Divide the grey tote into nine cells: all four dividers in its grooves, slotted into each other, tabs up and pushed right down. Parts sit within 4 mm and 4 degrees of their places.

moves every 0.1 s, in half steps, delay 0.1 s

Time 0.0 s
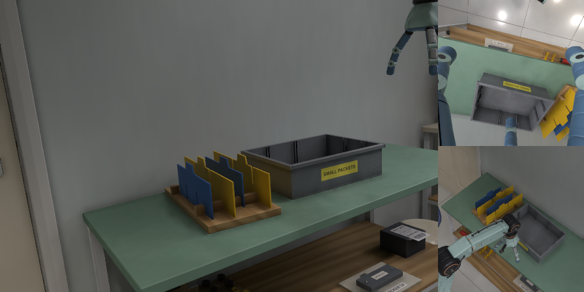C512 R627516486500600499403500475142t500418647i571541647m429541647e656452405

hold
B501501501
B503505503
B507510507
B510515511
B513519514
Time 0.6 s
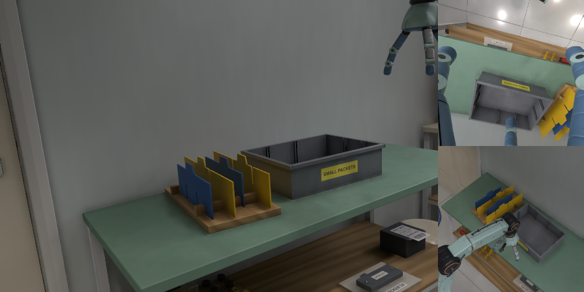C512 R622516487500600499403500474142t500418647i571541647m429541647e651452406

B516524517
B518527519
B520530521
B522533523
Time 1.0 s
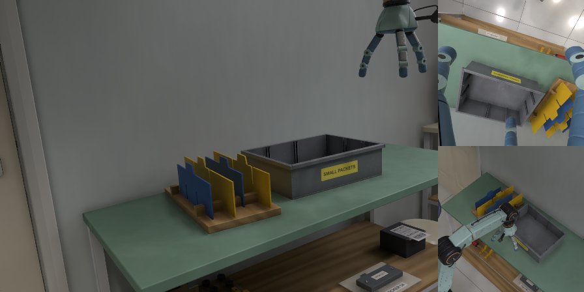C512 R607516489500600499405500470142t500418647i571541647m429541647e641452409

B524535525
B524537526
B524537527
B525537527
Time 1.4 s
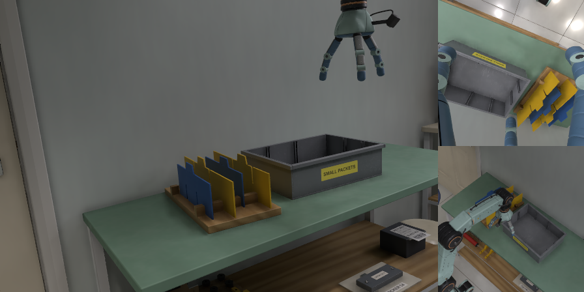C512 R579517490500600499408500462142t500418647i571541647m429541647e617452414

B524536526
B523535525
B522534524
B521531522
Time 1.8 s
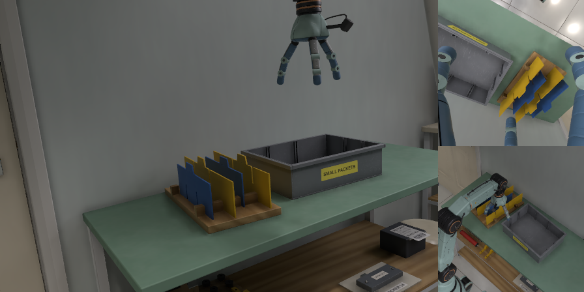C512 R552516489500600499411500454142t500418647i571541647m429541647e597452416

B518527519
B516524517
B514521515
B511516512
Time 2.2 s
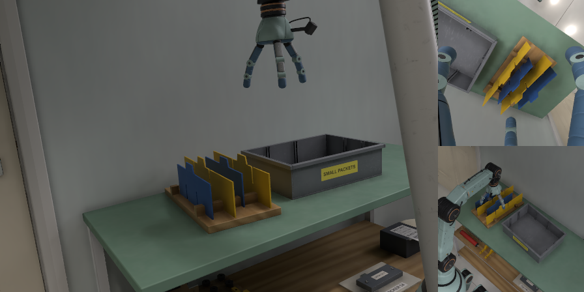C512 R535516488500600499414500450142t500418647i571541647m429541647e586452417

B507511508
B504506504
hold
hold
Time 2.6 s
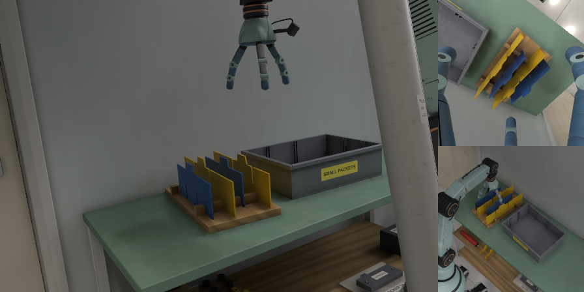C512 R526516486500600499415500447142t500418647i571541647m429541647e579452417

hold
hold
hold
R493518512500502500500t500509500i492495500m508495500
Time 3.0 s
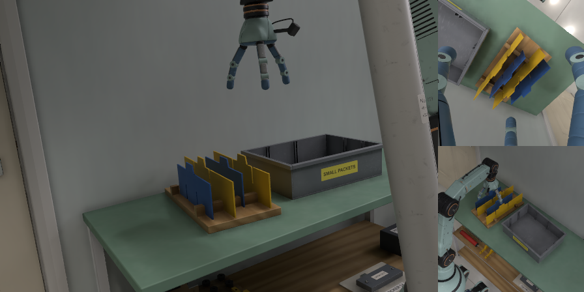C512 R527516486500600499415500447142t500418647i571541647m429541647e579452417

R485540526500504500500t500512500i490494500m510494500
R476558537500506500500t500511500i490495500m510495500
R472568544500506500500t500508499i491495499m509495499
R471574545502506501500t500506500i491495500m509495500
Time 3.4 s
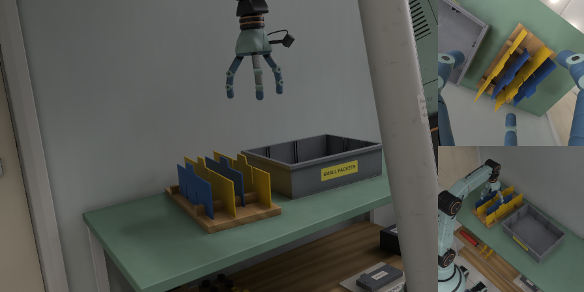C512 R523526492500600499413500450123t500430647i560535647m440535647e573456425

R470578547502508501500t500505500i491494500m509494500
R470578547502508501500t500506500i490494500m510494500
R469578549502508501500t500507500i490494500m510494500
R472574544502506501500t500508500i490495500m510495500
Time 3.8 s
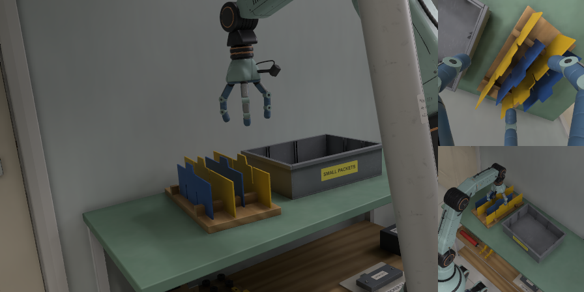C512 R516543503500600499411500455100t500438647i549528647m451528647e565463436

R476568537502506501500t500508500i490494500m510494500
R486556524t500508500i490494500m510494500
R493540512502502501500t500508500i490494500m510494500
R498520503t500509500i489494500m511494500
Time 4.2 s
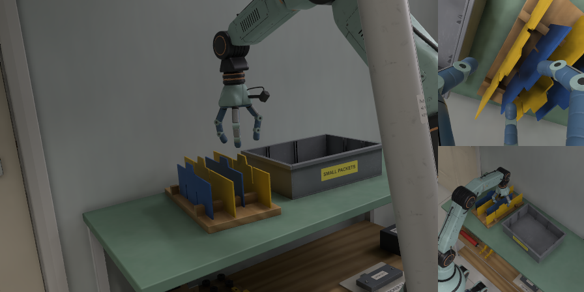C512 R511557510500600499409500458076t500448647i537521647m463521647e561469443

R500506500t500511500i489494500m511494500
Rt500512500i489494500m511494500
Rt500512500i495497500m505497500
Rt500512500i495497500m505497500
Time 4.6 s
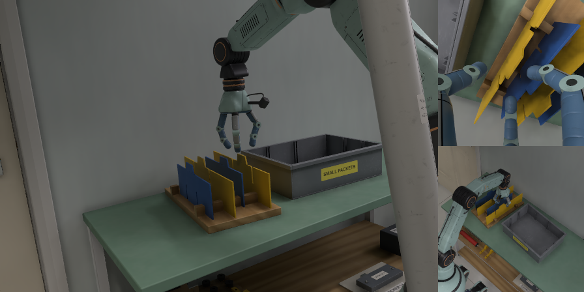C512 R511559510500600500409500459048t500461647i525514647m475514647e560469443

Rt500513500i497498500m503498500
Rt500503499i494496498m506496498
Rt500511496i483490493m517490493
R500504500t500505500i495497500m505497500
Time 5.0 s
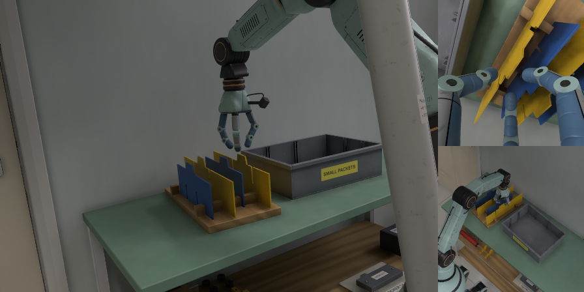C512 R511559510500600500409500459035t500473647i521512647m479512647e561469443

R501516498t500503501
R501526498t500501502i501501503m499501503
R501530498t500504500i498499501m502499501
R500530500t500505500i496498500m504498500
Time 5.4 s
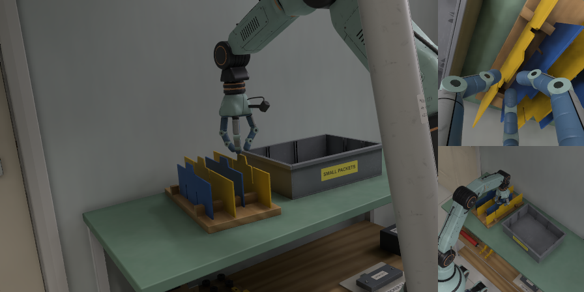C512 R511563509500600500409500459021t500477647i515508646m485508646e560470444

R502522501t500505500i496498500m504498500
R502512501t500504500i496498500m504498500
R500504500t500505500i496498500m504498500
Rt500505500i496497500m504497500
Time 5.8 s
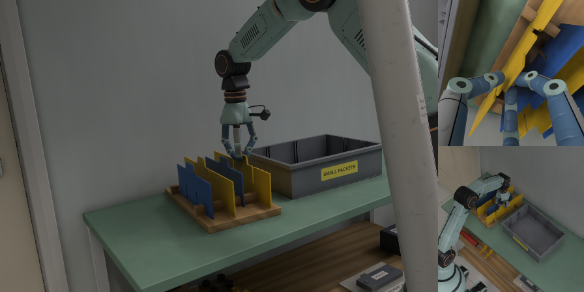C512 R512567510500600500409500459011t500484646i510506647m490506647e559471445

Rt500505500i496497500m504497500
R500500500t500505500i495497500m505497500
Rt500504498i494497497m506497497
Rt500515491i482489486m518489486
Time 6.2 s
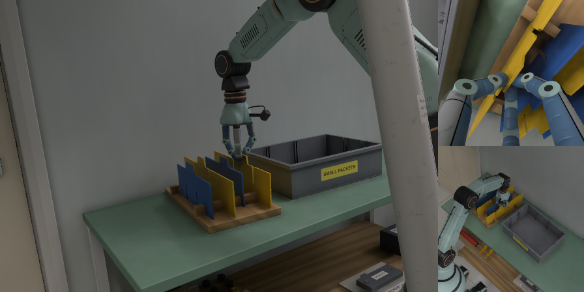C512 R512567510500600500409500459004t500487647i507504647m493504647e559471445

Rt500524484i471483473m529483473
Rt500526482i469482470m531482470
Rt500526483
hold
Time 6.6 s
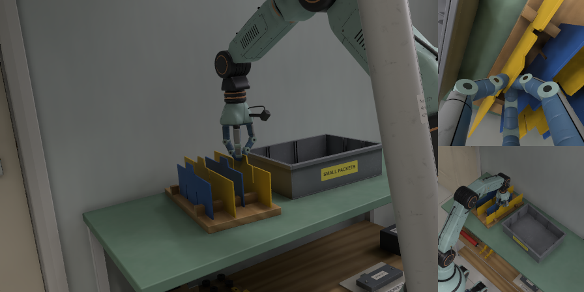C512 R512567510500600500409500459000t500489646i505503646m495503646e559471445

hold
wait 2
R500492500
R500468500
R500442500
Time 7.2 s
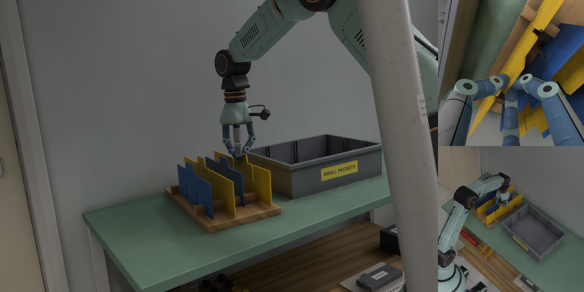C512 R511564510500600500409500459000t500490645i505503645m495503645e560470444

R501422498i470482471m530482471
R501412498
R502408501498502499500
R513414505498510499500
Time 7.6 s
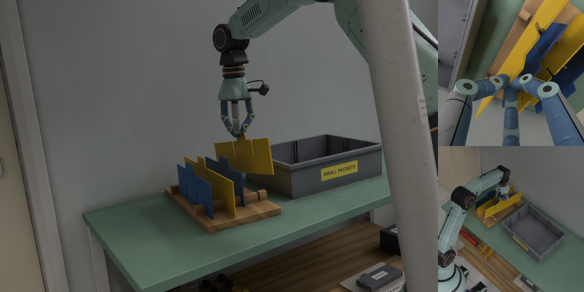C512 R512548509500600500409500459000t500490645i505503645m495503645e562467441

R539432516500528500500
R566456525500548500500
R586480532498560499500
R596494538498568499500
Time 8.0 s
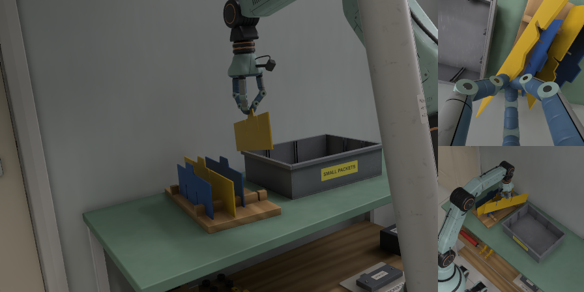C512 R525535515500600499400500491000t500490645i505503645m495503645e568464440

R598500539500570500500
R599500537500572500500
R600498536500572500500
R600500538498572499500
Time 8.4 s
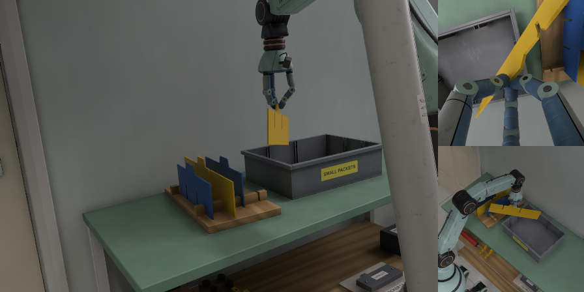C512 R547535523499600499410500544000t500490645i505503645m495503645e575463442

R599500537498570499500
R594502537501568498500
R587508533501562498500
R569518525500550500500
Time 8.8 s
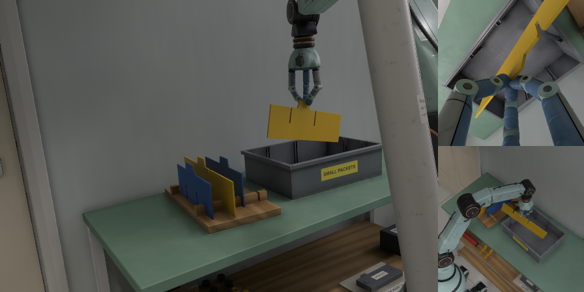C512 R567536531499600499444500583000t500490645i505503645m495503645e581465446

R539530513500528500500
R511532504
R500518500
hold
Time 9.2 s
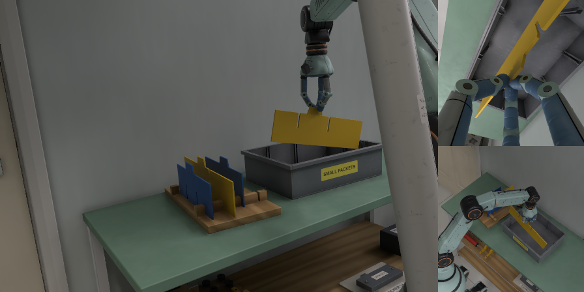C512 R572541533498600499455501589000t500490645i505503645m495503645e582466448

hold
hold
R496496500505500487500
R493494500512500477500
R491492499513500475500
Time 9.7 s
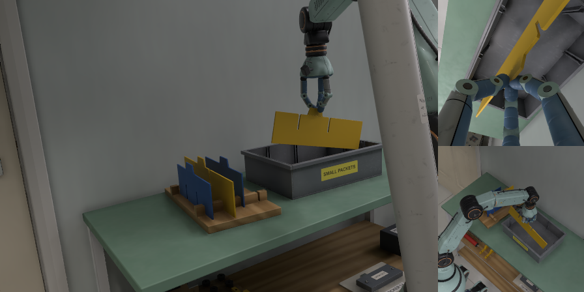C512 R572541533505600502455501589000t500490645i505503645m495503645e580465446

R494492499510500478500
R497494501505500487500
hold
hold
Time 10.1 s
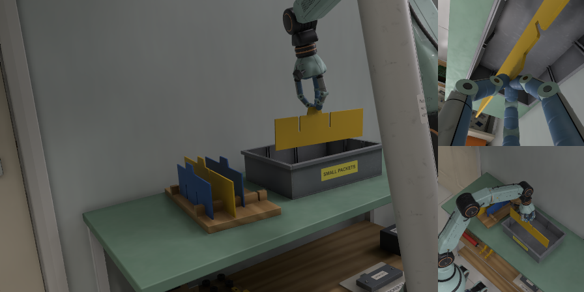C512 R572540533517598508455501589000t500490645i505503645m495503645e578464444

hold
R500506500
R500512500
R503514499
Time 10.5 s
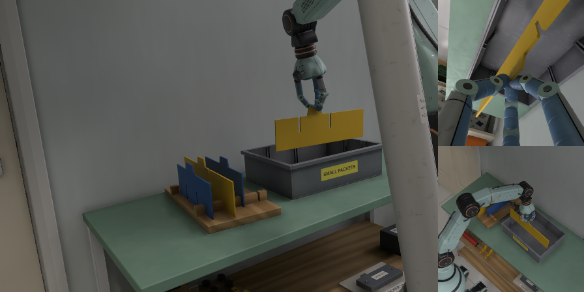C512 R572541534517598507455501589000t500490645i505503645m495503645e578464445

R503512499
R500512500
R500512500
R500510500
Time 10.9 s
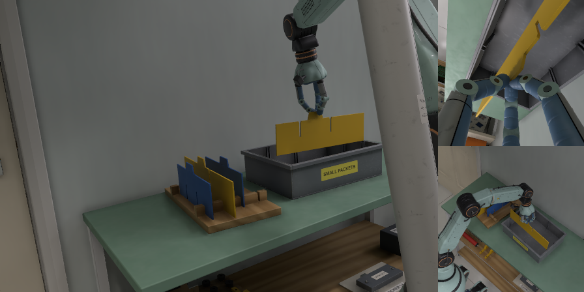C512 R572544533517598507455501589000t500490645i505503645m495503645e578464445

R502508501
R503506502
R505506503
R505506503
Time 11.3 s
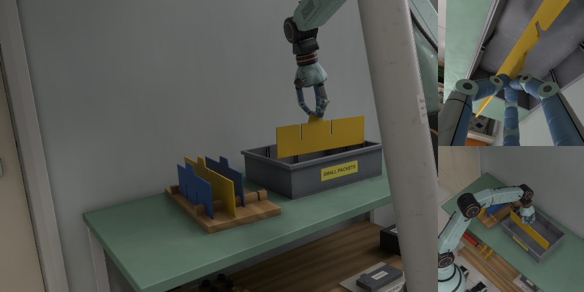C512 R572546534517598507455501589000t500490645i505503645m495503645e578465446

R502508501
R500510500
R500510500
R497512498501500498500
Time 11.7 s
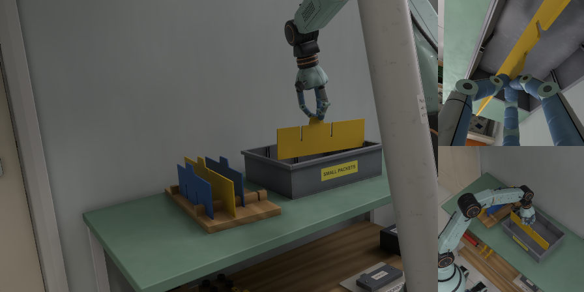C512 R573548534517598507455501589000t500490645i505503645m495503645e578465446

R495516497502500497500
R493516496502500497500
R493514496502500497500
R497508498
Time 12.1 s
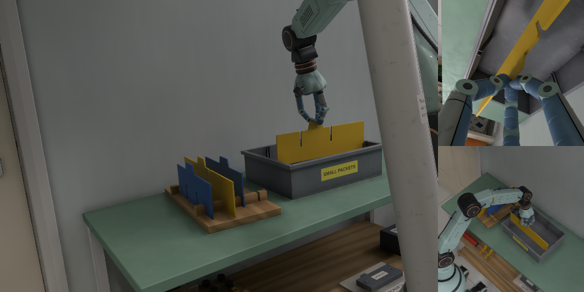C512 R571551533520598509455501589000t500490645i505503645m495503645e577465446

hold
hold
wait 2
R500518500
R500538500501500498500
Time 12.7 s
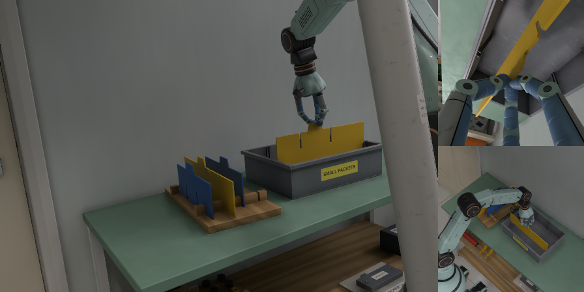C512 R571552533520598509455501589000t500490645i505503645m495503645e577465446

R500546500
R500546500
R500544500
R500542500
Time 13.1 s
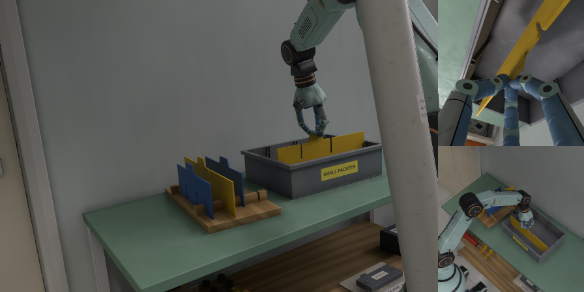C512 R572561533521597509455501589000t500490645i505503645m495503645e576467448

R500532500
R498522499
R498516499
R500514500
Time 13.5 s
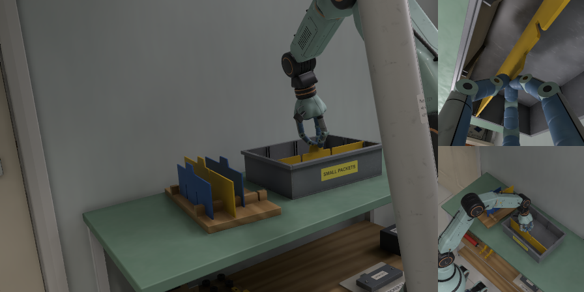C512 R571569533521597509455501589000t500490645i505503645m495503645e576469451

hold
hold
Rt500514493i483490488m517490488
R502502501t500501500i499500500m501500500
R502500501t500498500i502501500m498501500
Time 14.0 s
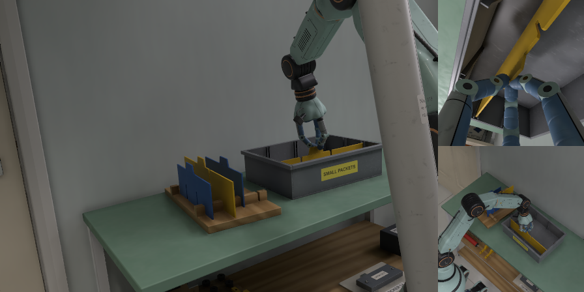C512 R571570533521597510455501589000t500489646i505503645m495503646e576469451

Rt500496500i503502500m497502500
R500502500t500489500i510505500m490505500
R500496500499500502500t500485500i513506500m487506500
R500472500497500510500t500490500
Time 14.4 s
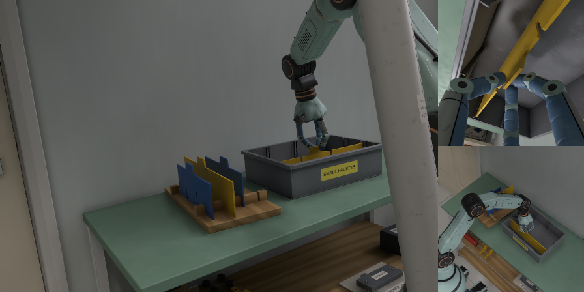C512 R572570533521597509455501589014t500481646i511507646m489507646e576469451

R498448499493502519500t500498500m493504500
R484434495489512526500i503502501
R462434489489522526500
R432458481493536519500
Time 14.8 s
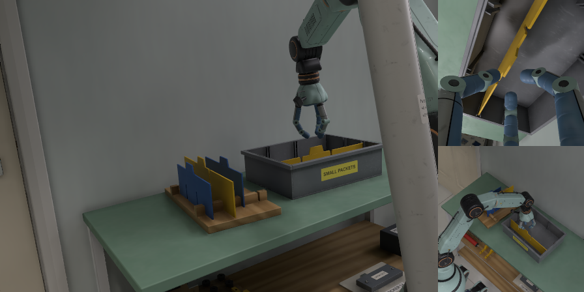C512 R568558532506600503461500592030t500476646i520511646m480512646e578467449

R410482472497548510500i501500500
R397496469498554503500
R396500468499556502500
R397500469502556501500
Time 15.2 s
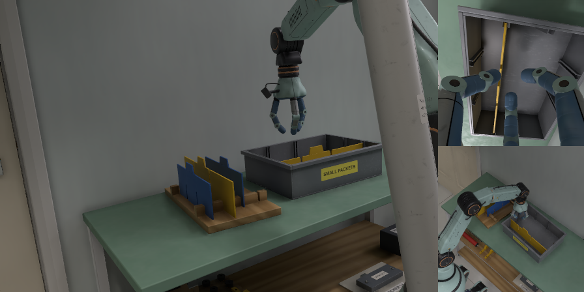C512 R548554526500600500496500600031t500476646i521512647m480512646e574466447

R399500470502556501500
R397500469499556502500
R397500469499556502500
R398502468501556503500
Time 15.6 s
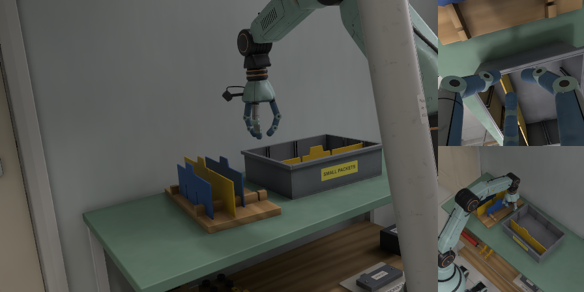C512 R526554519501600500538499592031t500476646i521512647m480512646e567468445

R396500468501556503500
R397500469499556502500
R399502470499556502500
R403504471501554503500
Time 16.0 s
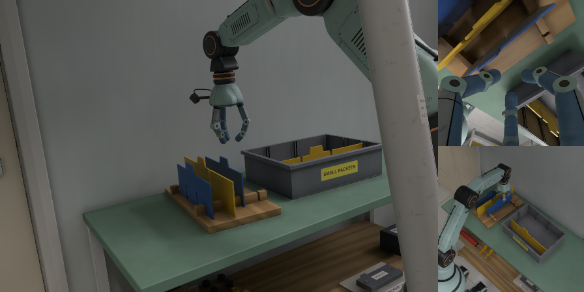C512 R500554511501600500577499564031t500476646i521512647m480512646e554474446

R411508473500548500500
R440518481500532500500
R467528490501518503500
R489520496501508503500
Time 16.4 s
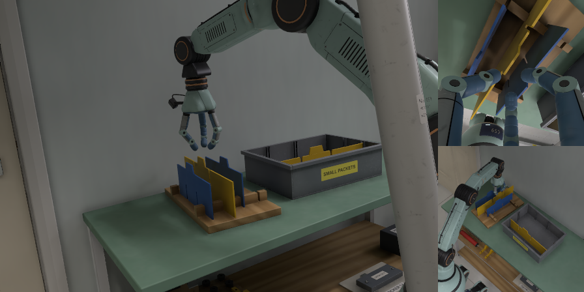C512 R486558507501600500591499542031t500476646i521512647m480512646e547480446

R498508499
hold
hold
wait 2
R501514503t500504500i495498500m503498500
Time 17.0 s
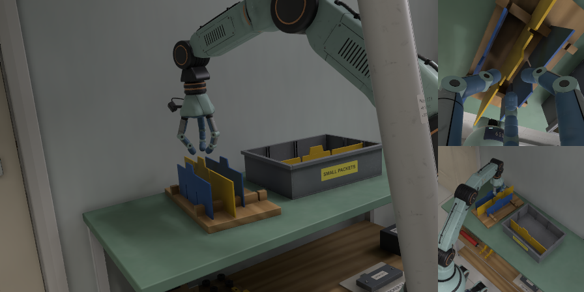C512 R486559506501600500591499541031t500476646i521512647m480512646e547480446

R501528505498500499500
R500534504t500504501i495498500
R499532502t500504501i495497500m503498501
R501524498t500505500i495497500m503498501
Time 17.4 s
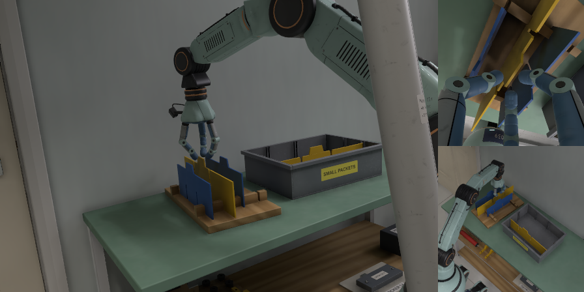C512 R486564507501600500591499541024t500480646i517510647m482510646e546482448

R502514501t500506500i495497500m504498501
R500506500t500506500i495497500m505497500
R500502500t500505500i495497500m505497500
Rt500506500i495497500m506497500
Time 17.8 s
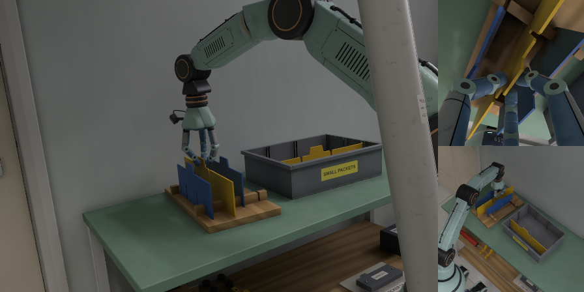C512 R486567507501600500591499541011t500487647i511506647m487508647e545482448

Rt500501499i499499499m505497499
Rm506496499
Rt500500499m506496499
hold
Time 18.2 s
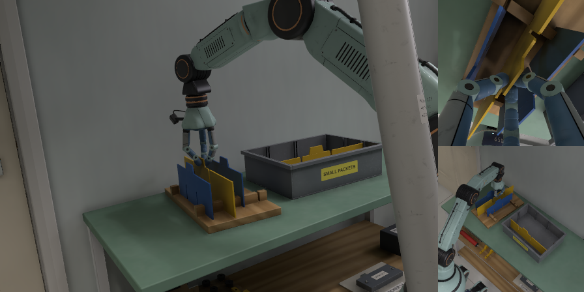C512 R486567507501600500591499541006t500488647i509506647m492505647e545482448

Rt500511495i487492493m512492492
Rt500522487i476486482m523486480
Rt500529480i468481471m530481469
Rm529482471
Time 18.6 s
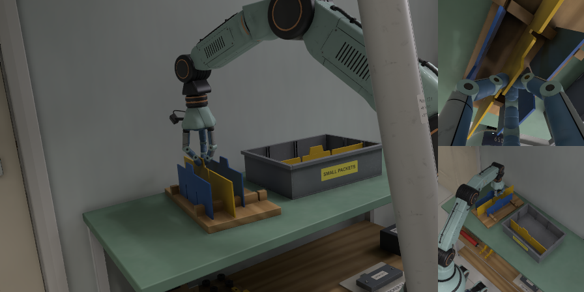C512 R486567507501600500591499541000t500489646i506504645m495504646e545482448

Rm529482471
Rt500527482i471483473
R500496500
R500474500
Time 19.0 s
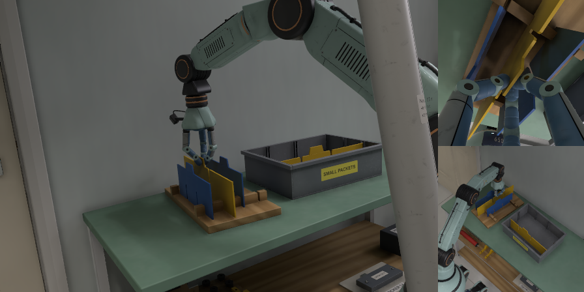C512 R486567507501600500591499541000t500490646i506504645m496504646e545482448

R500446500
R501424498
R500414500
R502408501500498500500
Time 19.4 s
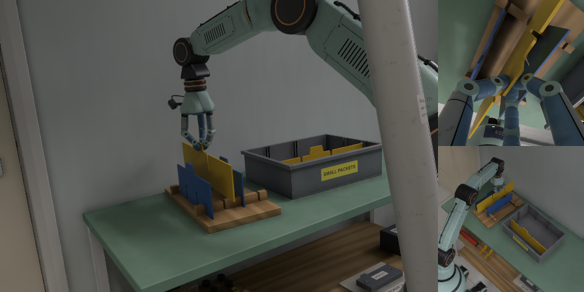C512 R486555507501600500591499541000t500490646i506504645m496504646e547480447

R509410505500494500500
R534428518500480500500
R560452533500466500500
R578476544500454500500
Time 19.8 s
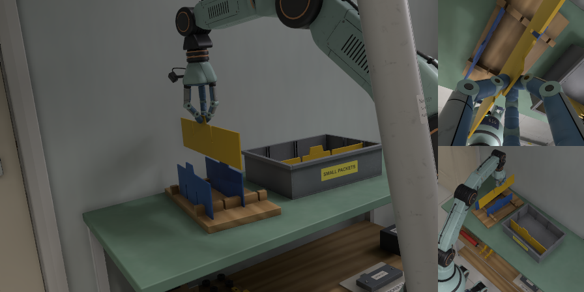C512 R491537510500600500586499551000t500490646i506504645m496504646e549478446

R589492550500446500500
R591498551500444500500
R592500552501444498500
R591500551501446498500
